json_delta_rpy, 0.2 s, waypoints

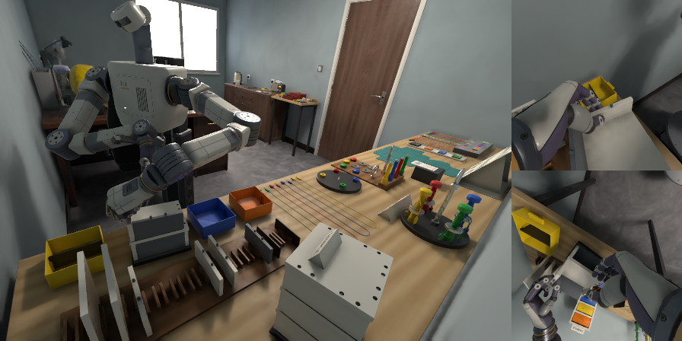R 391 244 921, 72 69 1, 1 0 -100, 27, tips 15 25 125, 21 68 126, 4 68 126, -12 68 122, -28 71 109. L 554 302 915, -26 -31 -92, -68 73 -5, 8, tips 14 -35 124, 21 -58 125, 4 -57 125, -10 -40 66, -21 -39 59. Base. Camera 956 738 1314, -87 -21 -44, -27 96 8

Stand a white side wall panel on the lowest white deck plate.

{"right": {"grip": 0.29, "thumb": {"thumb_x": -0.6, "thumb_y": 0.1, "thumb_z": 0.3}, "index": {"index_x": 0.5, "index_y": -0.2, "index_z": 0.1}, "middle": {"middle_x": 0.0, "middle_y": -0.1, "middle_z": 0.0}, "ring": {"ring_x": 0.0, "ring_y": -0.1, "ring_z": 0.0}, "little": {"little_x": 0.1, "little_y": -0.1, "little_z": 0.0}}, "left": {"position": {"x": 0.0, "y": 0.1, "z": 1.1}, "grip": 0.12, "thumb": {"thumb_x": 0.0, "thumb_y": 2.5, "thumb_z": 0.0}, "index": {"index_x": 0.0, "index_y": -2.3, "index_z": -0.1}, "middle": {"middle_x": -0.6, "middle_y": -2.4, "middle_z": 0.0}, "ring": {"ring_x": 0.0, "ring_y": 0.2, "ring_z": -0.1}, "little": {"little_x": 0.3, "little_y": 0.0, "little_z": 0.1}}, "base": {"forward": -0.1, "left": 0.0, "turn_left": 0.0}}
